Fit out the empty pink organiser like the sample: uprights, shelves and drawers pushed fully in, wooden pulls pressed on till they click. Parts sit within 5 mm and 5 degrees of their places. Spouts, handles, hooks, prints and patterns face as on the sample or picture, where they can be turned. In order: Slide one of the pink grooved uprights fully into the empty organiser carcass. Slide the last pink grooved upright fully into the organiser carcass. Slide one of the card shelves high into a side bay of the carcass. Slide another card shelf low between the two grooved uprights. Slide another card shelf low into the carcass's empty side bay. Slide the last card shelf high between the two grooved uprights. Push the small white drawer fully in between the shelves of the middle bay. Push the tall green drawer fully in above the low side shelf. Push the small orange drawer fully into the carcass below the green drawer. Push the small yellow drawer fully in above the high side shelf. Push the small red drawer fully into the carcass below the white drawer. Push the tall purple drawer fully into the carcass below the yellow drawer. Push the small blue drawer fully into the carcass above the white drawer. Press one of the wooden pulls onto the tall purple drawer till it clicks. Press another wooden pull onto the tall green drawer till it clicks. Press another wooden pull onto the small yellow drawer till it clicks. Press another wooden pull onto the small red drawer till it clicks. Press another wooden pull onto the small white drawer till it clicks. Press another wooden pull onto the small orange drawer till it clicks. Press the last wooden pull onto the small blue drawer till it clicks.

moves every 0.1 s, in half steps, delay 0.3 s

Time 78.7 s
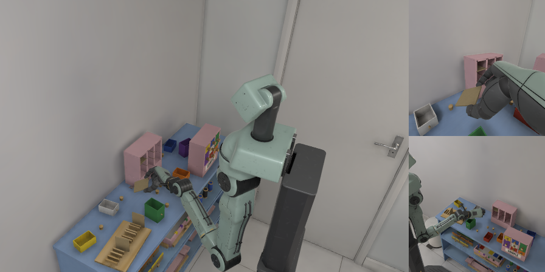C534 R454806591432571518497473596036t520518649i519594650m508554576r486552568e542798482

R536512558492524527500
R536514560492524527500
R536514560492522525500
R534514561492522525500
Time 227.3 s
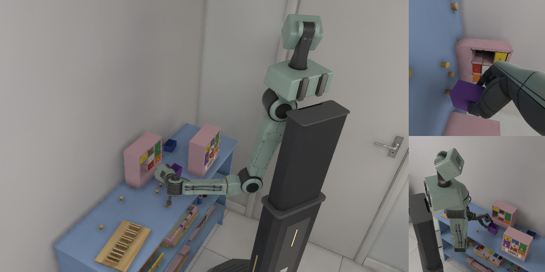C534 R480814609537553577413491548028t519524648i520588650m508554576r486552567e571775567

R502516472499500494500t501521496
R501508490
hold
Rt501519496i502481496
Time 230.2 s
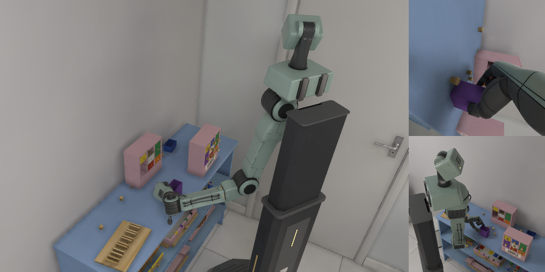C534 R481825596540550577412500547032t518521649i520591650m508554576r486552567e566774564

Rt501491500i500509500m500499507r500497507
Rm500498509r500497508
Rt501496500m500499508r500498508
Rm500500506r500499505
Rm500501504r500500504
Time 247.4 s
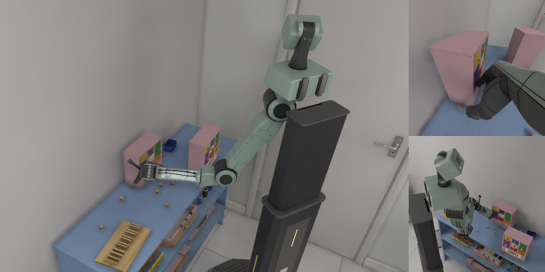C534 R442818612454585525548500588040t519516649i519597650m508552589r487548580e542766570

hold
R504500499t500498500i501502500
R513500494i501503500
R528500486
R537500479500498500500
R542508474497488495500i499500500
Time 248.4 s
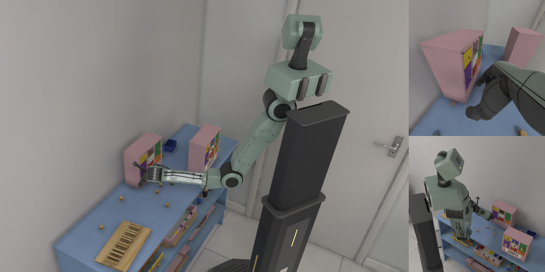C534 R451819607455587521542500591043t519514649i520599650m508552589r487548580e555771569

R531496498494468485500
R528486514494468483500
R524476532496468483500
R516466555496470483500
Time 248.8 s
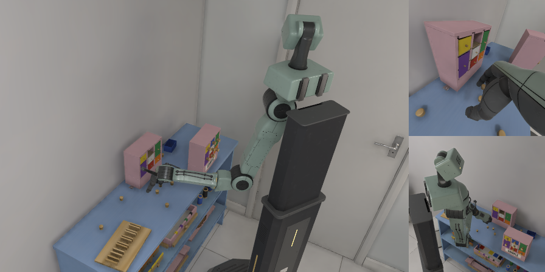C534 R458821602462592506519502598043t519514649i519599650m508552589r487548580e565774570

R511458576496472485500
R510450586498476488500
R514444587501480490500
R521438580503484492500
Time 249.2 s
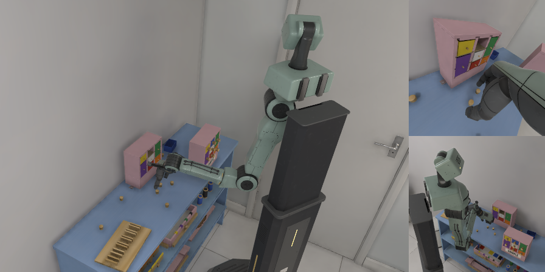C534 R464815611474596494495505600043t519514649i519599650m508552589r487548580e568774573

R526430572503488494500
R529426565503490496500
R528422561502490498500
R526420558502488498500
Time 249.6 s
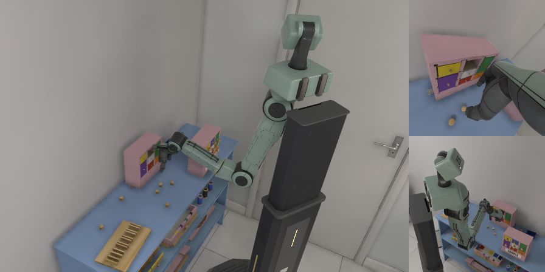C534 R468802629482598491481506598043t519514649i519599650m508552589r487548580e564773578

R526420560502488498500
R527426567504486499500
R530434573504482499500
R529450581505476497500
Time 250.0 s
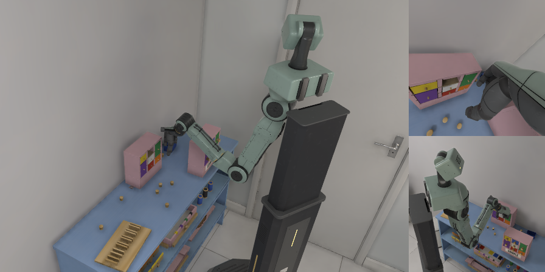C534 R474785643484598491473505596043t519514649i519599650m508552589r487548580e560771585

R524468586507470497500
R512494585507468497500
R503516579507466497500
R493536574507464497500
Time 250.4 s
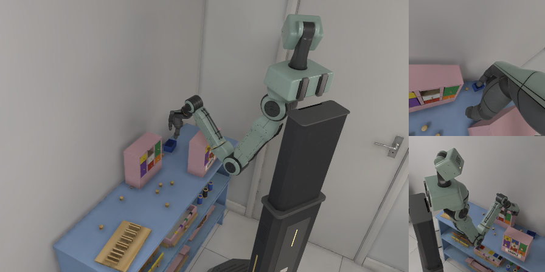C534 R480772659487599491457502590043t519514649i519599650m508552589r487548580e556768597

R486552567505464497500
R481566564505466497500
R479576562507466497500
R478580557506468499500
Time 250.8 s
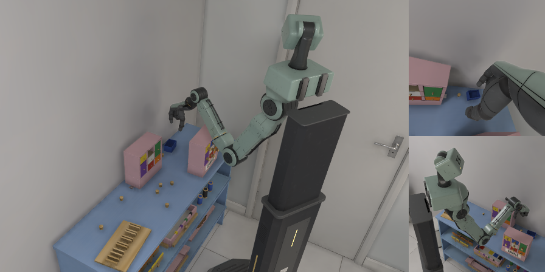C534 R481777677492599492434501575043t519514649i519599650m508552589r487548580e556764607

R476580551506470499500
R478582543506472499500
R480580540506474499500
R481578534506476499500
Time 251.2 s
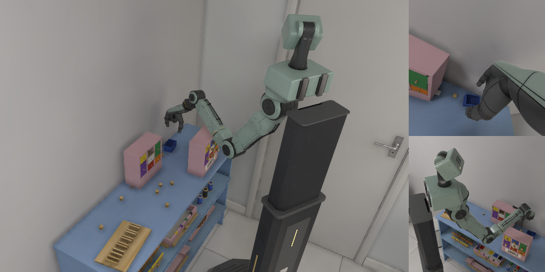C534 R477793690497600494417501556043t519514649i519599650m508552589r487548580e554759615

R482574528506480499500
R485570522506482499500
R490556513506488499500
R493538505504494501500
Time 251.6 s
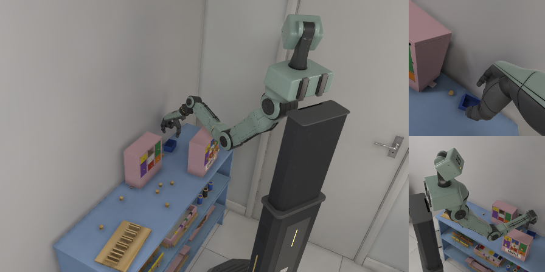C534 R473810699500600497408501539043t519514649i519599650m508552589r487548580e550753624

R496520499
hold
R500500498502500500500
hold
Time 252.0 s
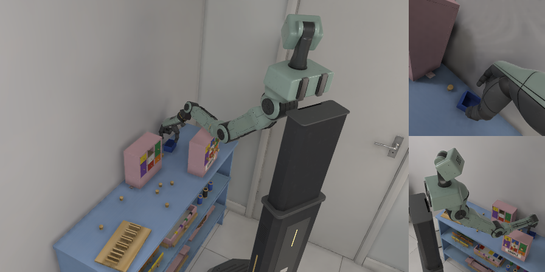C534 R471820702500600499405500531043t519514649i519599650m508552589r487548580e548749627

hold
hold
hold
R500510500
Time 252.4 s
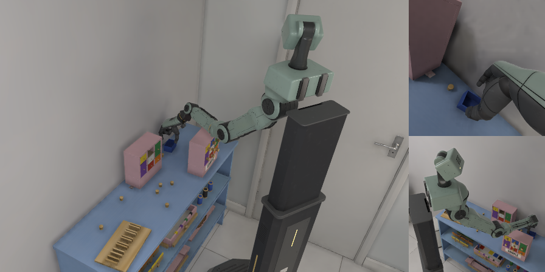C534 R471820702500600500405500531043t519514649i519599650m508552589r487548580e548750627

R500524500
R500536500
R498544500
R500544498
R500536498500500500500
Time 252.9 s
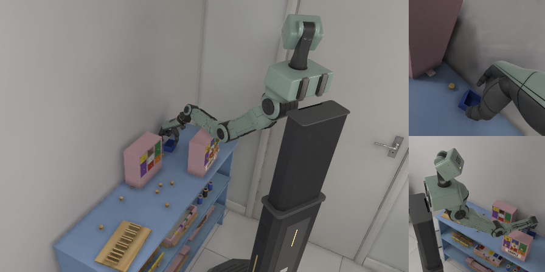C534 R471825702500600500405500531043t519514649i519599650m508552589r487548580e548748628

R500524500
R500516500
hold
hold
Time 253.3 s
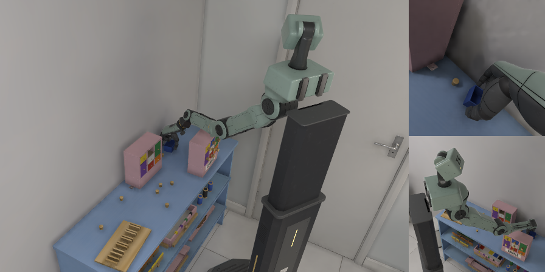C534 R471833702500600500405500531043t519514649i519599650m508552589r487548580e546745631

R500500500
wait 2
Rt500502500i500498500
Rt500505500i500495500
Rt500508500i500492500
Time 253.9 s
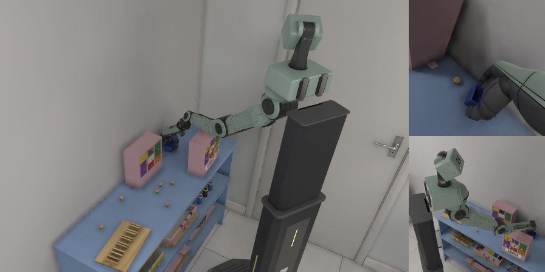C534 R471834702500600500405500531042t519514649i519598650m508552589r487548580e545744631

Rt500510500i500490500
Rt500503500i501496500
Rt501510499i502490499m500500497r500500497
Rt501518497i502482497m500500496r500500496
Rt502523495i503478495
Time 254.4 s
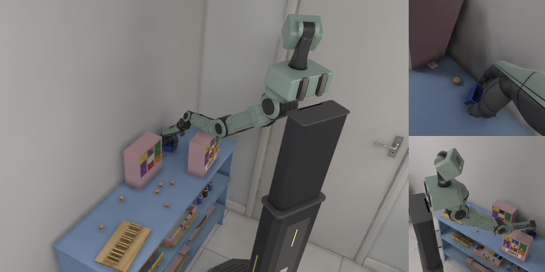C534 R471834702500600500405500531031t519522649i519591650m508552589r487548580e545744631

Rm500500496r500500496
Rt502523495i503477495m500500496
Rm500500496r500500497
Ri502478495m500500496r500501497
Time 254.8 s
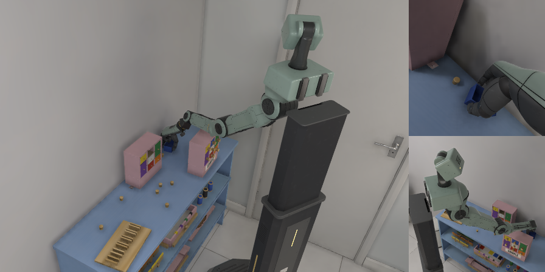C534 R471834702500600500405500531027t520524649i520588650m508552585r487548575e545744631

Rt502521495i503479495m500500496r500501497
R500498500t502520496i503481496r500501497
R500492500t502519496m500501497r500501497
R500484500i502481496
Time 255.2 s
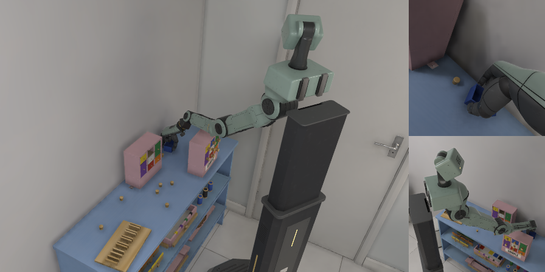C534 R471834702500600500405500531027t520524649i520588650m508552579r487549571e545744631

R503468496m500501498r500501498
R506454489498502502500m500501499r500502499
R505444480497504504500
R503436476499506504500
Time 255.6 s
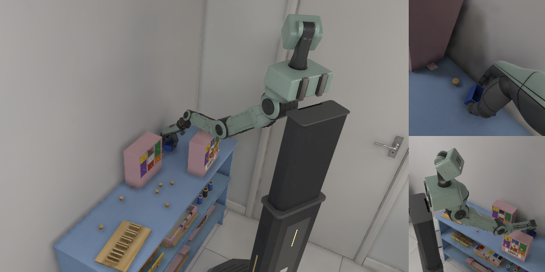C534 R471830702500600500405500531028t520524649i520588650m508553576r487550568e547747629

R500430474497508504500
R494420469495510505500t501518497i502482497
R489410462495510505500
R486406458495510505500
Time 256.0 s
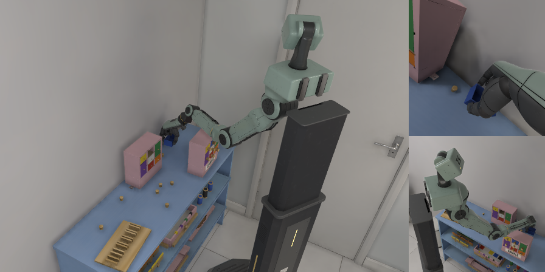C534 R471816697497600499406497535028t520524649i520588650m508554576r487552567e552755621

R482406455495512507500
R479408450495512507500t501516497i502484497
R476412444493512505500t501515497i502485497
R473420437493514505500t501514498i502486498
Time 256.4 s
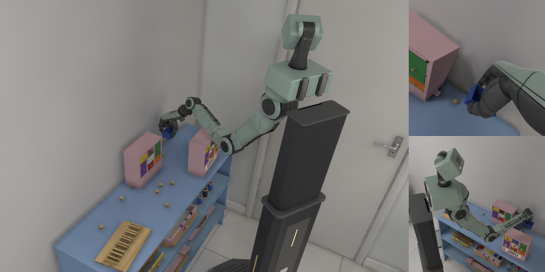C534 R468794687491600497411493545028t520524649i519589650m508554576r487552567e553760614

R468426431495514507500t501513498i502487498
R463440422495512507500
R460454413493512507500
R459468409493514505500
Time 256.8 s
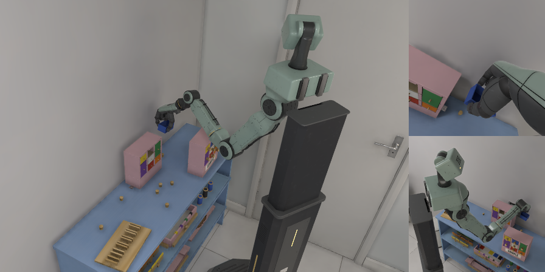C534 R462778675486599495416491553029t520523649i519589650m508554576r487552567e551762608

R457476407495514505500
R457484405495512505500
R457486403495512505500
R457488403495512505500
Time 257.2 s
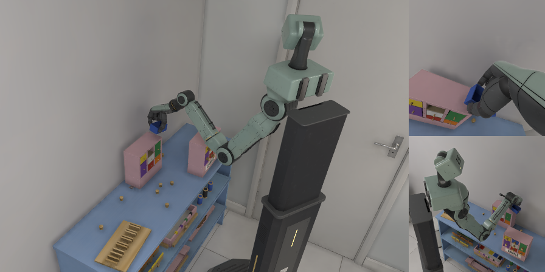C534 R453770655480598493422489562029t520523649i519589650m508554576r487552567e548764599

R459490403493512505500
R459494403493514505500
R460496401493514503500
R462502401493516503500
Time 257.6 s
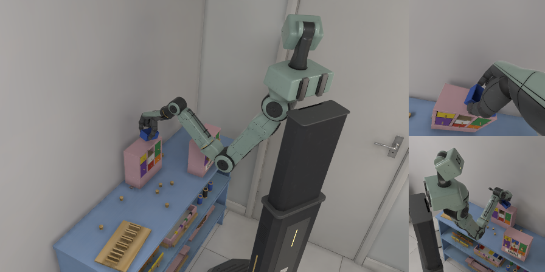C534 R443767633476597492429488570029t520523649i519589650m508554576r487552567e545765589

R463510404494518501500
R465524406492518499500
R467540410492518499500
R474562428491522495500
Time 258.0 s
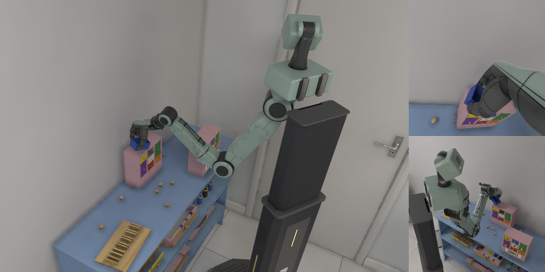C534 R434768611473596491440490579029t520523649i519589650m508554576r487552567e542765580

R483576447491528491500
R497580467494532489500
R506578485496534487500
R513576496496534485500
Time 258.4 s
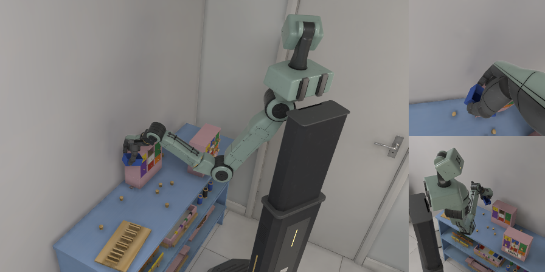C534 R429781595475596490455498589029t520523649i519589650m508554576r487552567e539764572

R516574500498534486500
R520572501500532486500
R520570501500532484500
R523572497500534484500
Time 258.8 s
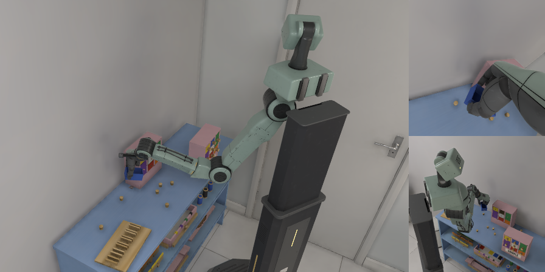C534 R431798593482598493480503598029t520523649i519589650m508554576r487552567e535762569

R522574491502534484500
R520572489504530486500
R518566490504526488500
R515556492503520490500
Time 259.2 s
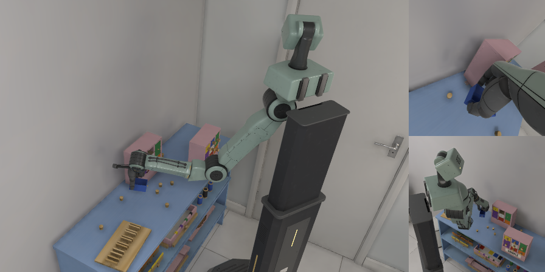C534 R437815593493600497506504600029t520523649i519589650m508554576r487552567e529758567

R509540495501512494500
R505522497
R502506498500500498500
R502498500500500498500
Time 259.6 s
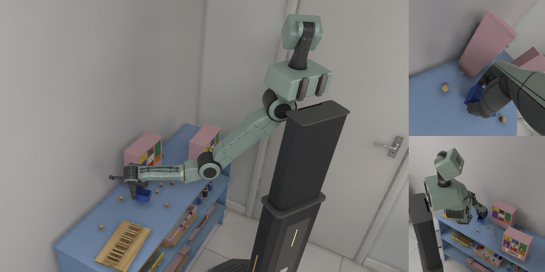C534 R440827591499600500521500598029t520523649i519589650m508554576r487552567e522753566

R500498500
hold
hold
hold
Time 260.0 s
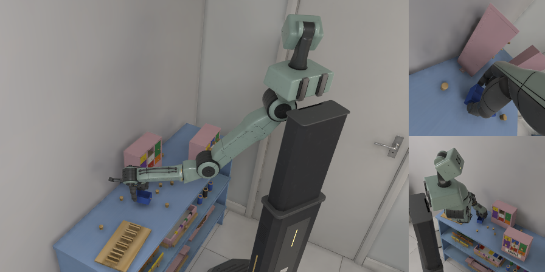C534 R440828591500600500522500598029t520523649i519589650m508554576r487552567e522753565

R500500500
R500506500
R500510500
R500512500500498498500
R498510500
R498510498500498498500
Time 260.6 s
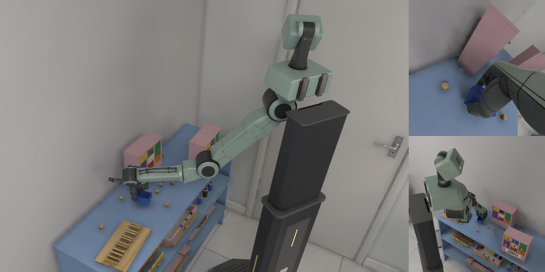C534 R440829591500600500522500598029t520523649i519589650m508554576r487552567e521752565

R500510498
R500508500t500513498
R500506500
R500506500
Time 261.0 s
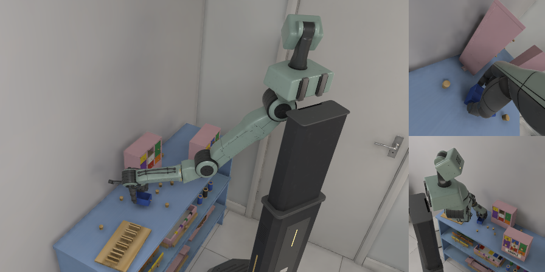C534 R440831590502600500520499598029t520523649i519589650m508554576r487552567e519751565

R500508500
R500508500
R500506500
hold
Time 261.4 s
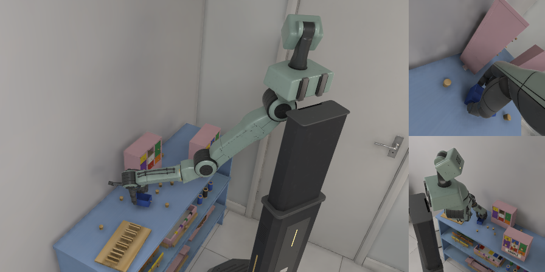C534 R440833590502600500520499598029t520523649i519589650m508554576r487552567e519750565

hold
Rt500510498i501490498
Rt500503500i500497500
Rt500499500i500501500
hold
Ri500501500
Rt500499500
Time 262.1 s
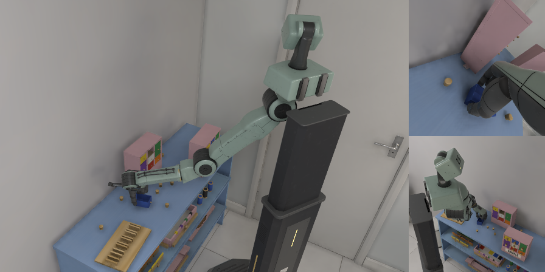C534 R440834590502600500520499598031t519522649i519590650m508554576r487552567e518750565

Rt500497500i500503500
Rt500493500i500506500m500499504r500498503
Rt500491500i500509500m500499507r500497507
Rm500500507r500497508
Rt500497500i500503500m500500507r500498507
Rm500500506r500499505
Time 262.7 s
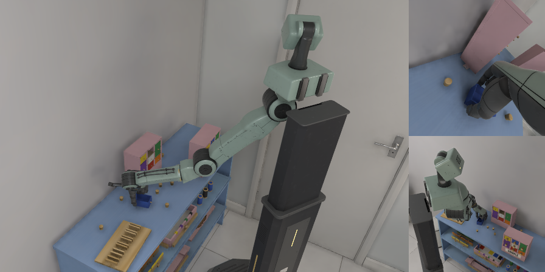C534 R440834590502600500520499598040t519515649i519597650m508553579r487550571e518750565

Rm500499505
Rr500500502
Rm500500502
hold
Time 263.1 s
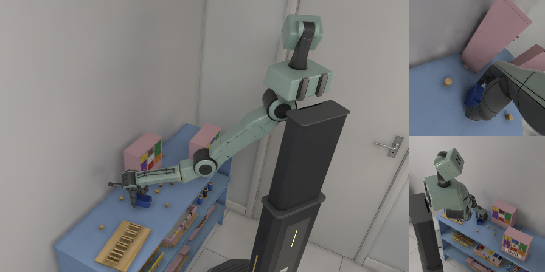C534 R440834590502600500520499598045t519512649i519600650m508553588r487548578e518750565

hold
R500494500
R502486500
R502474500
R502464500500500502500
R508468499503500510500
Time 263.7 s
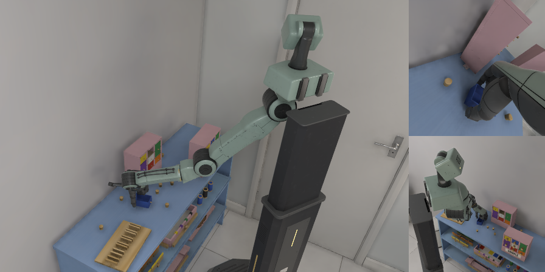C534 R440833590502600500520500598045t519512649i519600650m508553590r487548579e519750565

R521478497506500517500
R529484494507502523500
R531486492506502531500
R535488493505500533500
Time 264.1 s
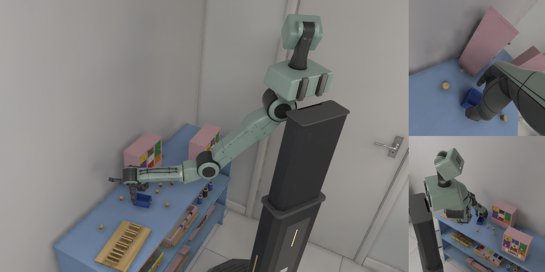C534 R441827590497600501520499598045t519512649i519600650m508553590r487548579e528757565

R537490493507500533500
R537490493507502533500
R537490493507502533500
R531494494506500527500
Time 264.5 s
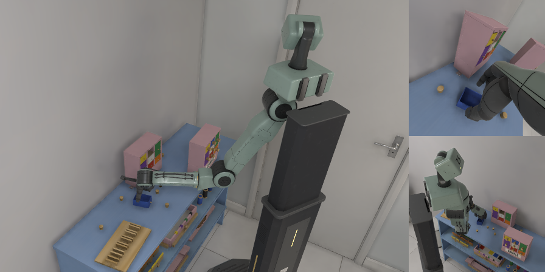C534 R447823589474596506521499598045t519512649i519600650m508553590r487548579e547768565

R521498497503500519500
R510500497501500510500
R504502499499500504500
hold
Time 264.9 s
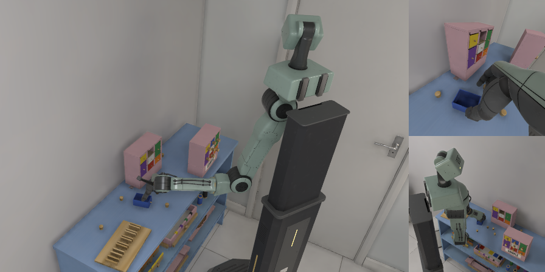C534 R453821588454588511522499598045t519512649i519600650m508553590r487548579e562773566

hold
hold
hold
R500510500
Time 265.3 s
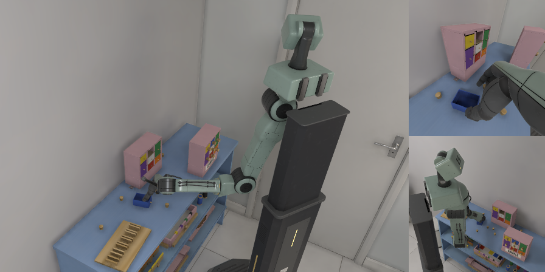C534 R454821588451587511522500598045t519512649i519600650m508553590r487548579e564773566

R500524500502498500500
R500536500
R500544500500498500500
R500542500
R500536500
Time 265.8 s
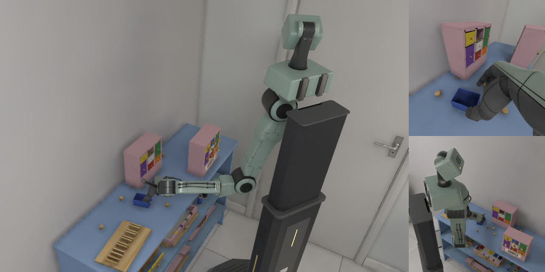C534 R454826588451586511521499598045t519512649i519600650m508553590r487548579e564773566

R500524500
R500514500
R500506500
hold
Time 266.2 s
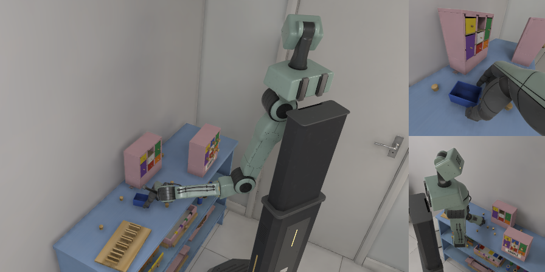C534 R454833588451586511520500598045t519512649i519600650m508553590r487548579e563773566

R500500500
hold
Rt500501500i500499500
Rt500505500i500496500
Rt500508500i500492500
Rt500511500i500490500
Rt500500499i500499500
Rt500506499i501493499m500500499r500500499
